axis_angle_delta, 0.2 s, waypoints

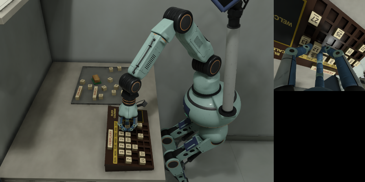R 406 296 67, 5 7 -100, 4 100 7, 18, tips 0 -29 148, 9 6 147, -8 6 147. Base. Camera 443 1186 960, -7 -80 -60, -100 7 2

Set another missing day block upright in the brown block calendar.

position: -0.2 0.2 -0.4; rotation: -0.44 -0.89 -0.10 4.7; gripper: 0.3; thumb: 0.0 0.8 -0.2; index: 0.0 -0.3 0.0; middle: 0.1 -0.5 -0.1
base: 0.0 0.1 0.0
